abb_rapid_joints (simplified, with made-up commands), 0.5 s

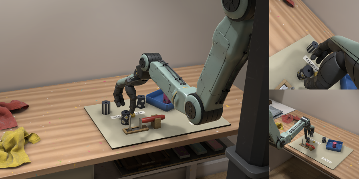R joints -3 15 86 7 -65 -11, 678 78 89, 0 0 -100, 97 24 0, 55, tips 20 18 149, 31 93 150, 8 93 150, -13 49 80. Torso joints 758. Base. Camera -832 725 933, 83 -37 -42, -40 -92 2
MoveAbsJ [-3.5,15.1,86.1,7.0,-64.7,-11.2], v10, fine, tool0;
g_MoveTo 55.5;
Set_thumb [20.0,18.4,149.0];
Set_index [30.9,93.0,150.0];
Set_middle [8.2,93.0,149.7];
Set_ring [-13.3,48.6,79.6];
Set_torso [757.6];
Set_base [0.0,0.0,0.0];

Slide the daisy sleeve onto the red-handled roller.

MoveAbsJ [-3.4,14.9,81.4,7.3,-59.8,-11.9], v60, fine, tool0;
g_MoveTo 38.3;
Set_thumb [19.3,26.9,149.0];
Set_index [30.9,83.1,150.0];
Set_middle [8.1,83.2,149.6];
Set_ring [-13.3,48.2,79.2];
Set_base [0.1,0.0,0.0];
